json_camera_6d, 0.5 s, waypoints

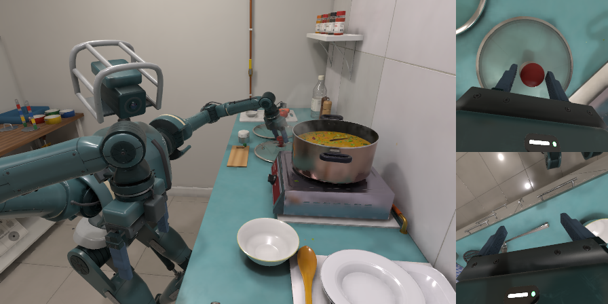R -153 177 504, 3 91 41, 32 -40 86, 110. L 256 -66 1296, 39 78 50, 46 30 -83, 59. Base. Camera 1411, -3 -91 -41
{"right": {"position": [-0.153, 0.177, 0.504], "rotation": [-0.947, -0.106, 0.303, 0.320, -0.401, 0.858], "gripper": 0.110}, "left": {"position": [0.256, -0.066, 1.296], "rotation": [0.794, -0.557, 0.244, 0.465, 0.298, -0.834], "gripper": 0.059}, "base": [0.000, 0.000, 0.000]}

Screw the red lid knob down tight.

{"right": {"position": [-0.152, 0.178, 0.504], "rotation": [-0.947, -0.106, 0.303, 0.320, -0.401, 0.858], "gripper": 0.110}, "left": {"position": [0.256, -0.066, 1.296], "rotation": [0.096, -0.536, 0.839, 0.939, -0.231, -0.255], "gripper": 0.059}, "base": [0.000, 0.000, 0.000]}
